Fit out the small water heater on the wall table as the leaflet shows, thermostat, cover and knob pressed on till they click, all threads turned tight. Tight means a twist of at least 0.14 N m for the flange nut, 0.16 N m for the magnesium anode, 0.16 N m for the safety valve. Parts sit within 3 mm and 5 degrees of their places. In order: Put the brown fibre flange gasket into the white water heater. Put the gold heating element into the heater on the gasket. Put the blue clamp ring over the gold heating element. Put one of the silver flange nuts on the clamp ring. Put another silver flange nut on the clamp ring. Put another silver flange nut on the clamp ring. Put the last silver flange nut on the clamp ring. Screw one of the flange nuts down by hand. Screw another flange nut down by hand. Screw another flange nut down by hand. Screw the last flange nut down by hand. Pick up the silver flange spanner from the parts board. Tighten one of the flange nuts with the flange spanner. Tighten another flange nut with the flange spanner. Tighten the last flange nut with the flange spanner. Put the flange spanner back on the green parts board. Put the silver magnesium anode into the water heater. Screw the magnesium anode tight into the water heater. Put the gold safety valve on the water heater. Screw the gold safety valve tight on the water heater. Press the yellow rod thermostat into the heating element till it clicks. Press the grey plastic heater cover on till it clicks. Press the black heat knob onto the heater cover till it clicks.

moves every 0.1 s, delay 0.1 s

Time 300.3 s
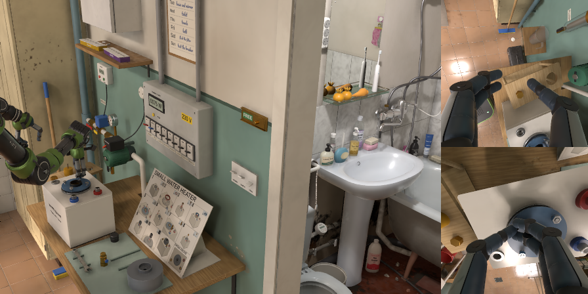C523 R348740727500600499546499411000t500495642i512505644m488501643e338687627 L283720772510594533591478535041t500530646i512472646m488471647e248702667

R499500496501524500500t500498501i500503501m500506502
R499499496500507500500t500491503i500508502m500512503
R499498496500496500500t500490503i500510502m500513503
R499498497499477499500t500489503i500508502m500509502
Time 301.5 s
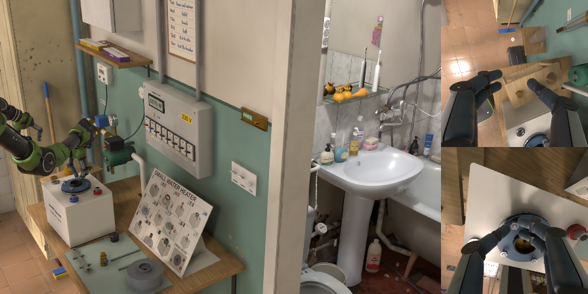C523 R348740726501600500593499464012t500484646i512514647m488514647e342679636 L283720772510594533591478535041t500530646i512472646m488471647e248702667

R499500498500440501500t500506500i500495500
R499500497500453501500t500501500i500495500m500495500
Rt500499500i500499500m500495500
R500500497499499501500t500499499m500495500
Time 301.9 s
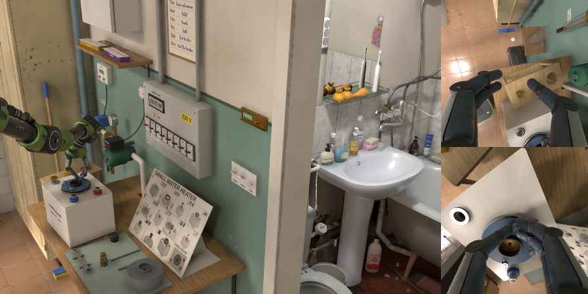C523 R348741727501600501596499529004t500488646i512510647m488509647e345664649 L283720772510594533591478535041t500530646i512472646m488471647e248702667

R499501497499525500500t500510496i500493497m500495497
R499500498500545500500t500518492i500487494m500490495
R499500498500558500500t500523488i500483492m500486492
R500500498501565500500t500521489m500488494
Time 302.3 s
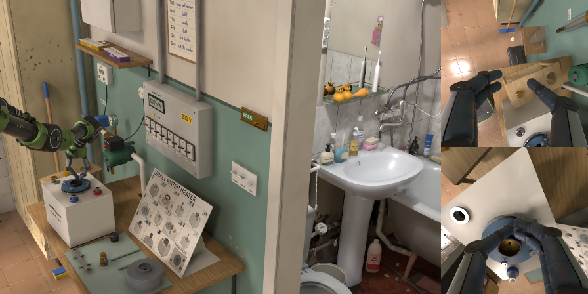C523 R348741727500600500598500517000t500490645i512508646m488506646e345667647 L283720772510594533591478535041t500530646i512472646m488471647e248702667

R500502497501569501500t500514493i500488494
R500502497501570501500i500487494
R500502497501571501500t500515492m500488494
R500502497501571501500
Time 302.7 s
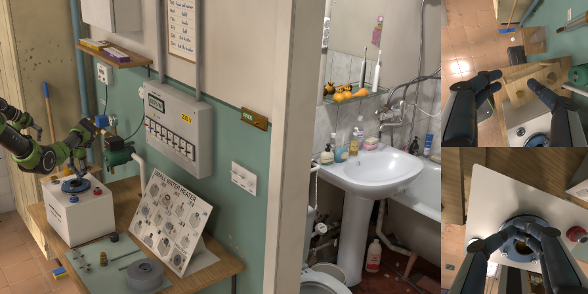C523 R348740727501600500585499448000t500496643i512506645m488505645e341681634 L283720772511594533591478535041t500530646i512472646m488471647e248702667

R500502496501570501500
R500501496501563501500t500514493m500489495
R499500496501543500500t500507496i500494496m500495497
R499500497501521500500t500496501i500503500m500504500
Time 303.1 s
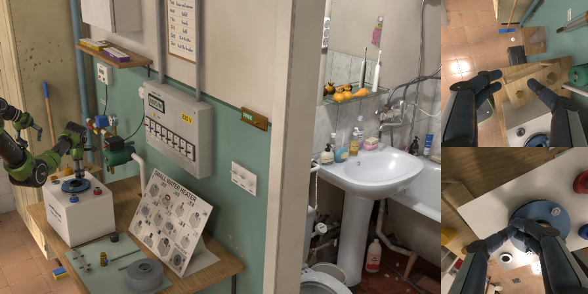C523 R348740727500600499527499404000t500495643i512505646m488504645e336688625 L283720772510594533591478535041t500530646i512472646m488471647e248702667

R499499497501506500500t500490502i500509501m500510501
R499498497500493500500t500489503i500510502
R499498498500473500500t500489504m500507502
R499499499500454500500t500492503i500503501
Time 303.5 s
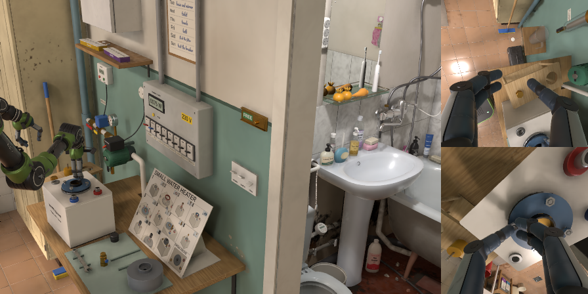C523 R348740727500600500511500401006t500489644i512511646m488511646e335689624 L283720772510594533591478535041t500530646i512472646m488471647e248702667

R499499499500441501500t500496501
R499498499501435501500t500501499
R499498499501433501500t500503499
R500498498501432501500m500503501
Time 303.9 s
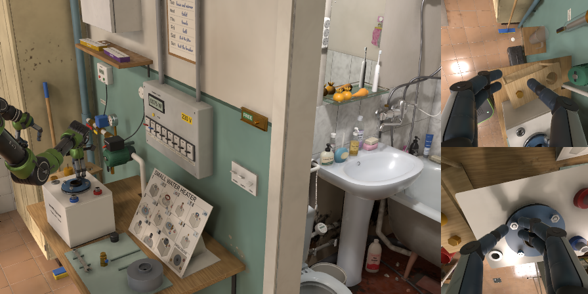C523 R347740727501600499562498422014t500482646i512514647m488512646e339686629 L283720772510594533591478535041t500530646i512472646m488471647e248702667

R499498498500432502500
R499499498500433502500t500506500i500494500m500495500
R499499498500437502500
R499500498500442501500t500506500i500494500
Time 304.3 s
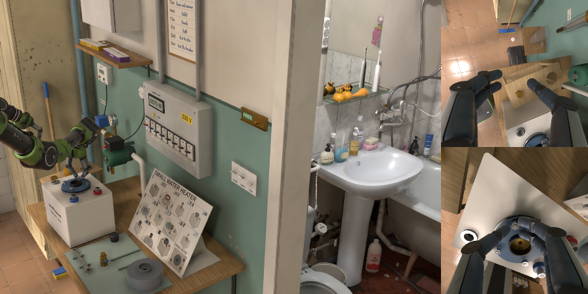C523 R348741727501600500599499485011t500485646i512514647m488514647e343675640 L283720772510594533591478535041t500530646i512472646m488471647e248702667

R499499497500457501500t500501500i500498499m500494500
R499500496t500503498i500496498m500498499
R499500496500491500500t500511495i500491496m500493497
Rt500518491i500485494m500488494
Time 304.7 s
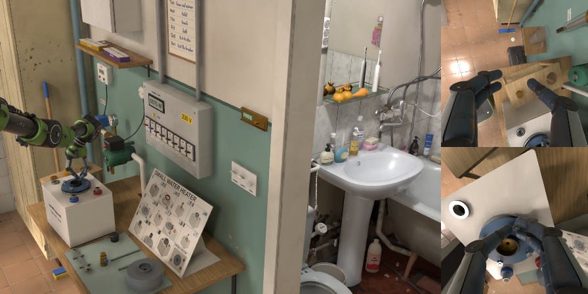C523 R348741727500600500593500537004t500489646i512510647m488509647e345660652 L283720772510594533591478535041t500530646i512472646m488471647e248702667

R499499497t500521489i500482492m500485492
Rt500516492i500487494m500487494
Rt500511495
Rt500512494i500488494
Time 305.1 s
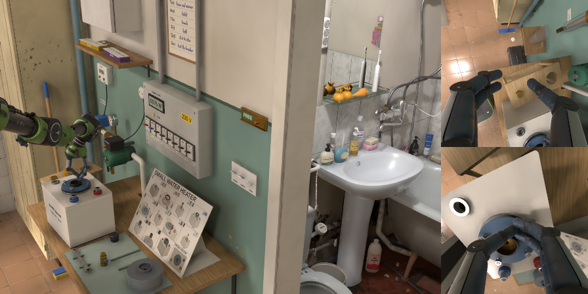C523 R347741727500600501592499539000t500496642i512506646m488507646e345660652 L283720772510594533591478535041t500530646i512472646m488471647e248702667

R500501497500506500500m500487494 L500499499
R500501498500523500500t500513493i500487493m500487493
R500501498500540500500
R500501498500555500500
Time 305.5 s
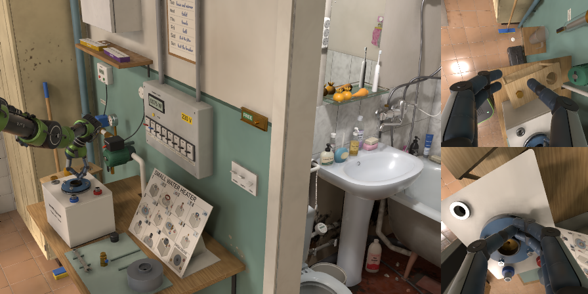C523 R347741727501600500596499527000t500496642i512506646m488507646e345662650 L283720772510594533591478535041t500530646i512472646m488471647e248702667

R500501498500563500500
R500501498501568501500
R500501497501570501500
R500501497501570501500
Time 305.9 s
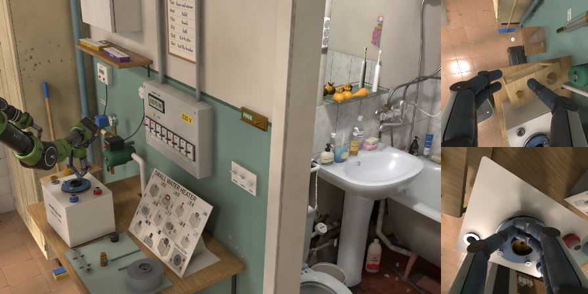C523 R347741727501600500592499462000t500496642i512506645m488507646e343677638 L283720772510594533591478535041t500530646i512472646m488471647e248702667

R500501497501570501500
R500501496501570500500
R500501496501568500500m500487493
R499500496501550500500t500509495i500491496m500491496
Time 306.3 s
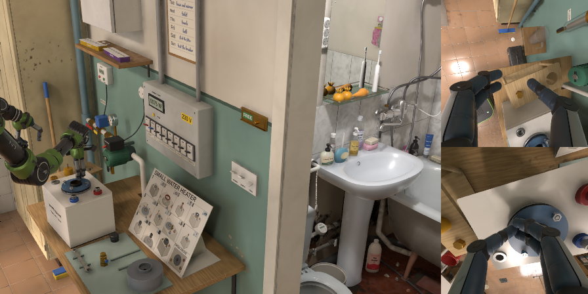C523 R348740728501600499540499408000t500495643i512505645m488506645e338687627 L283720772510594533591478535041t500530646i512472646m488471647e248702667

R499499496502527500500t500499500i500501499m500500499
R499498496501509500500t500491502i500508501m500507501
R499498497501498500500t500490503i500510502m500509502
R499498498500479500500t500489503m500508502
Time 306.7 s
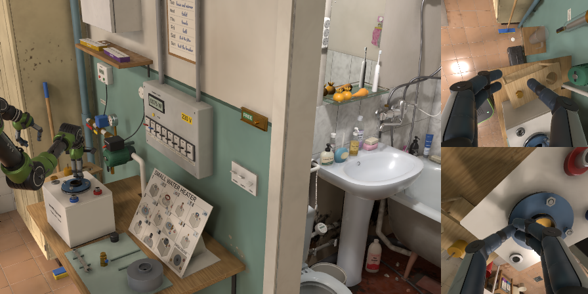C523 R348740727500600500509500400000t500491643i512508645m488508645e335689624 L283720772510594533591478535041t500530646i512472646m488471647e248702667

R499499499500459500500t500492502
R499498499500443500500
R499498499500436501500t500501500
R500498499501433501500
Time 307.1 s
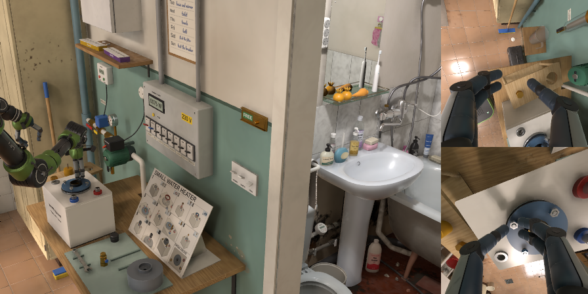C523 R347740727501600499550499414014t500482646i512514647m488513646e337688626 L283720772510594533591478535041t500530646i512472646m488471647e248702667

R500499499501432502500
R500499498500432502500
R499498498500433501500t500504500i500496500m500497500
R499499498500436501500t500505500i500494500m500495500
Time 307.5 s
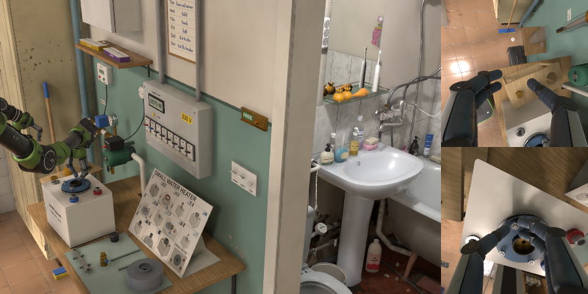C523 R348741727501600500596499471012t500484646i512514647m488514647e342679636 L283720772510594533591478535041t500530646i512472646m488471647e248702667

R499500498500440501500t500505500m500495500
R499500497500452501500t500506500i500494500m500495500
Rt500500499i500499500m500495500
R499500497500496501500t500504498i500496498m500497499
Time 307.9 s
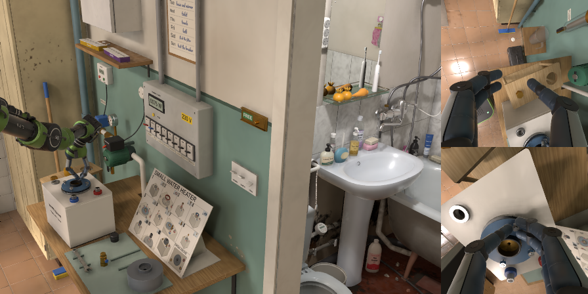C523 R348741727501600501595499532004t500489646i512509648m488509647e345664649 L283720772510594533591478535041t500530646i512472646m488471647e248702667

R499500497500522500500t500512494i500490495m500491496
R499500498500543500500t500518491i500485493m500487493
R499500498500557500500t500513494i500490495m500491495
R500501498500565500500t500505498i500496499m500495498
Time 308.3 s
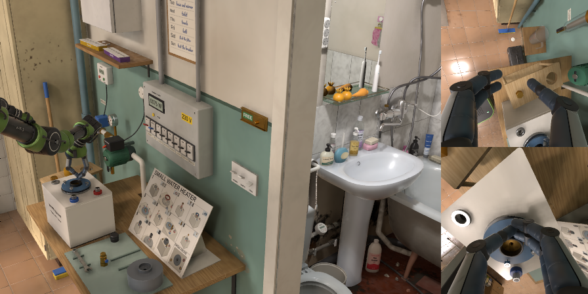C523 R347741727501600500599499511000t500496642i512503644m488503644e344667647 L283720772510594533591478535041t500530646i512472646m488471647e248702667

R500501498500568501500t500505498i500497499
R501501497501570501500t500506498i500496499m500496499
R500501497501570501500t500507497i500496498m500495498
R500501496501571501500i500495498
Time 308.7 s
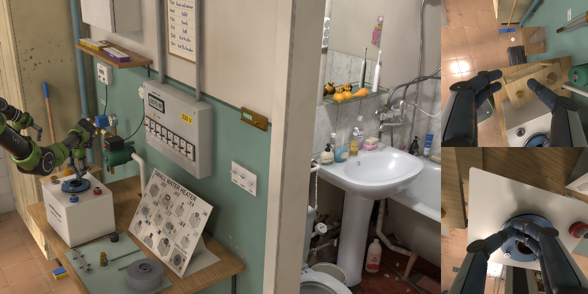C523 R347740727501600499581499442000t500495643i512502644m488503645e342681634 L283720772510594533591478535041t500530646i512472646m488471647e248702667

R500502496501570501500t500509496i500495497m500495497
R500501496502565500500
R499500496502545500500t500504498i500499499m500499499
R499499496501523500500t500496501i500507501m500507501
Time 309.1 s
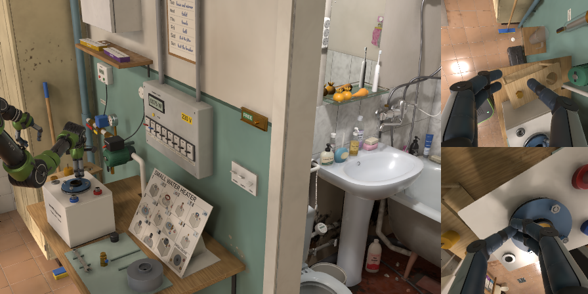C523 R348740728500600499521499402000t500495643i512502644m488502644e337688626 L283720772510594533591478535041t500530646i512472646m488471647e248702667

R498498496501507500500t500491502i500512502m500511502
R498498497500500500500t500490503i500512503m500510502
Rt500490503i500510503
Rt500493502i500504501
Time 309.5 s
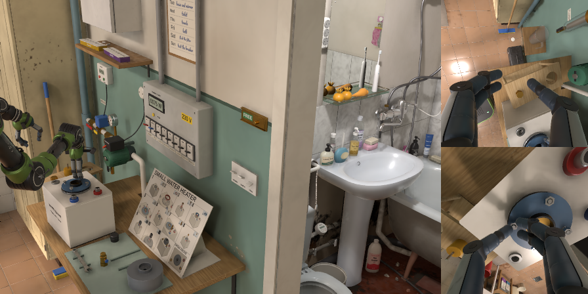C523 R348740727501600500510500401008t500487645i512512646m488512646e335689624 L283720772510594533591478535041t500530646i512472646m488471647e248702667

Rt500497501i500501500
Rt500501500
hold
Rt500502499
hold
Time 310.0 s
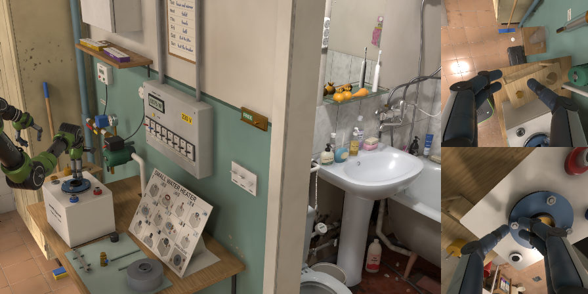C523 R347740727501600500510500401013t500484646i512514647m488513646e335689624 L283720772510594533591478535041t500530646i512472646m488471647e248702667

hold
R500499499
hold
hold
R501499499
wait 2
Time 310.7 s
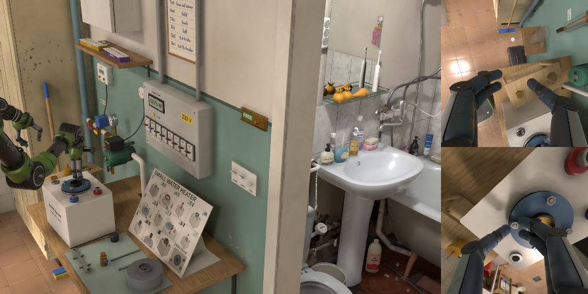C523 R348740727501600500510500401012t500485645i512514647m488513646e335689624 L283720772510594533591478535041t500530646i512472646m488471647e248702667

R500500499500496500500
R500501499500477501500
R501501499500455501500
R501500499501438501500
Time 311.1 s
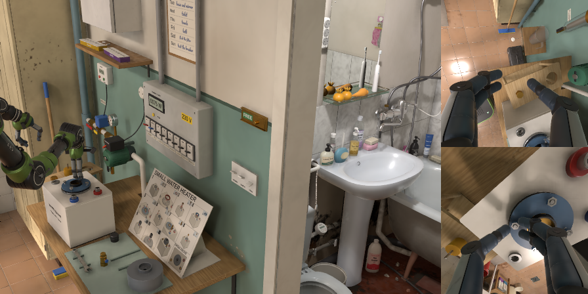C523 R348740727500600499516499401012t500485645i512514647m488513646e336689625 L283720772510594533591478535041t500530646i512472646m488471647e248702667

R501499499501430501500
R500499499501427501500
R500499499501426501500t500504500i500496500m500497500
R499500499501426502500i500495500m500496500
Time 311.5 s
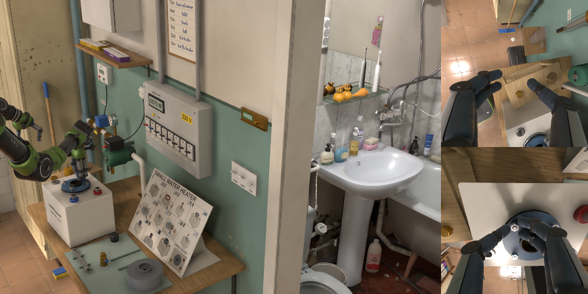C523 R348741727501600499577499436012t500485645i512514647m488513646e341683632 L283720772510594533591478535041t500530646i512472646m488471647e248702667

R498500498501430502500t500499500i500495500
R499500497500451502500t500499500i500495500m500496500
R499500497500478501500i500495500m500501500
R500499498500514500500i500495500
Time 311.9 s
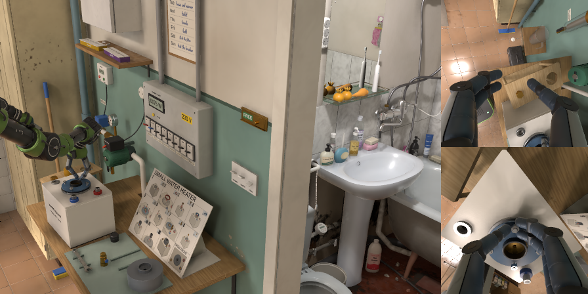C523 R348742727500600501600500506007t500485646i512509647m488510646e345669645 L283720772510594533591478535041t500530646i512472646m488471647e248702667

R500499498500543500500t500507497i500495498m500495498
R500499498500563500500t500515494i500491495m500489496
R500499498500571501500t500520490i500488493m500484493
R500499498500574501500m500485493
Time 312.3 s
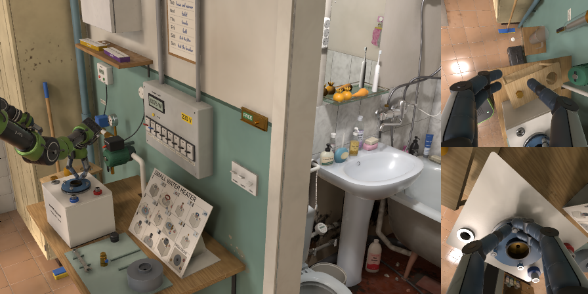C523 R348742727501600500597499477002t500487645i512503645m488509646e343676639 L283720772510594533591478535041t500530646i512472646m488471647e248702667

R501499498501575501500t500518491m500484492
R501501498501575500500t500512495m500488495
R501501499501571500500
R501500499502550500500t500506497i500499499m500494497
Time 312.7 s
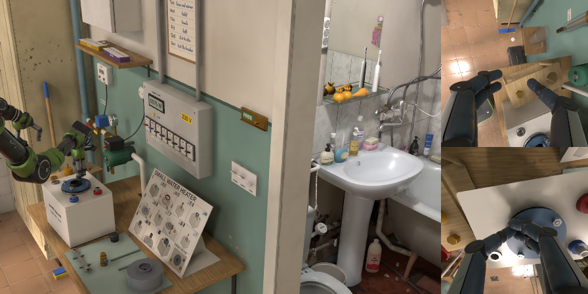C523 R348741727500600499549499413000t500494641i512499642m488505644e338686628 L283720772511594533591478535041t500530646i512472646m488471647e248702667

R500500499t500497501i500508502m500503500
R500499499501508499500t500491504i500514504m500509502
R500498498500496499500t500491504i500514504m500510502
R500499498499475499500t500493503i500513504m500510503
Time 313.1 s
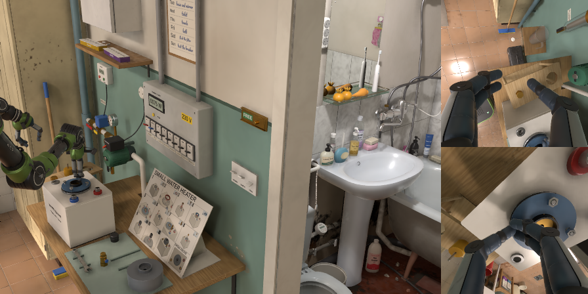C523 R348741728499600501509501400000t500492643i512503643m488506645e335689624 L283720772510594533591478535041t500530646i512472646m488471647e248702667

R500499498500454500500i500508502m500507502
R500498498500437500500i500502501m500502501
R500498499501430501500
R499499499501427501500
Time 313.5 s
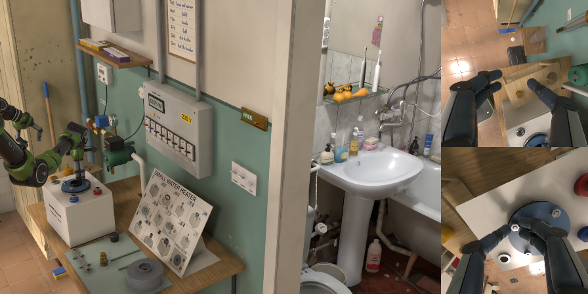C523 R348741727501600499546499411012t500485646i512515647m488514647e338687627 L283720772510594533591478535041t500530646i512472646m488471647e248702667

R499499499501426501500t500504500i500495500m500496500
R499499499501426501500t500505500i500494500m500494500
R498499498500430502500t500503500i500494500
R499500497500450502500t500500499i500494499
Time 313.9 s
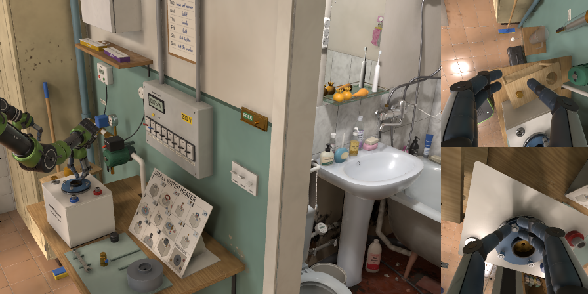C523 R348741727502600500596499472008t500487646i512512647m488512647e343677638 L283720772510594533591478535041t500530646i512472646m488471647e248702667

R499500496500477502500t500502499i500496499m500498499
R500500497500514501500t500510496i500494497m500492496
R500500498500544500500t500517493i500491495m500487494
R501500498500563500500t500519491i500490494m500485493
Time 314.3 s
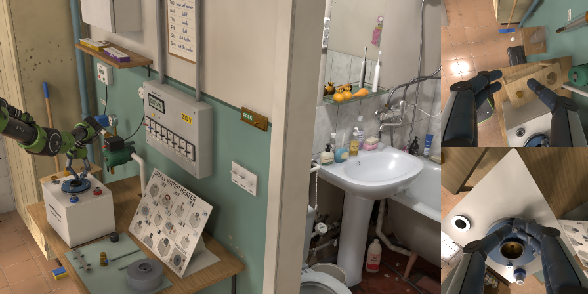C523 R348742727500600501600500508004t500487646i512506646m488510647e345668646 L283720772510594533591478535041t500530646i512472646m488471647e248702667

R501499498500572500500t500519491i500491496m500483493
R502500498500575501500t500519490i500495498m500481491
R502501499500576501500t500515493m500486494
R502502499501576501500i500495497
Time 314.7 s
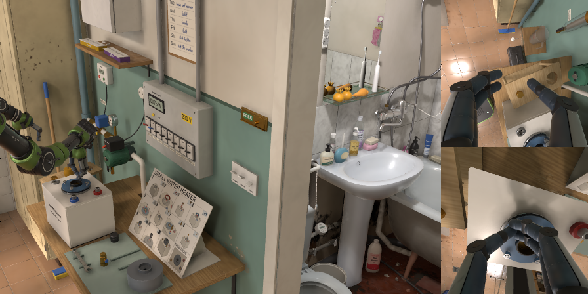C523 R348741727501600499581499441000t500495642i512500642m488503644e341682633 L283720772511594533591477535041t500530646i512472646m488471647e248702667

R502502499501572500500i500495498
R502501499502551500500t500507496i500499500m500497498
R501500498502527499500t500497501i500507503m500506501
R501499498501508499500t500490503i500513504m500512502
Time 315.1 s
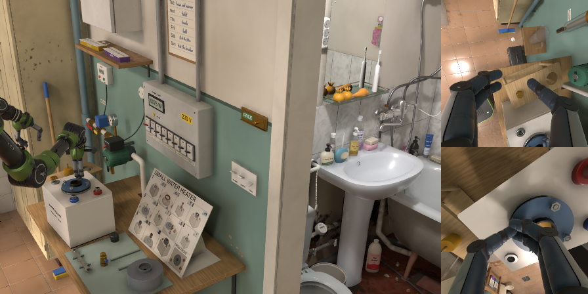C523 R348741728499600499517499401000t500496642i512500642m488502644e336688625 L283720772510594533591478535041t500530646i512472646m488471647e248702668

R501498498500500499500t500490503i500513504
R501499498500498500500i500514504m500511502
Ri500512504m500506502
Ri500504501m500502501
